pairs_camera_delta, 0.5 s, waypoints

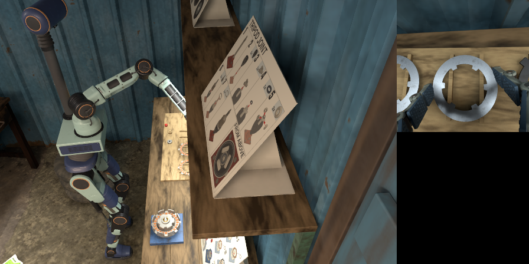R 95 84 1901, 45 58 68, 30 62 -73, 109. Base. Camera 2135, -2 -76 -65

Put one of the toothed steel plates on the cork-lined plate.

position x=-6 y=-23 z=-34 rotation rx=+0.0 ry=+0.8 rz=+0.6 grip=-9 | base forward=+0 left=+0 turn_left=+0.0
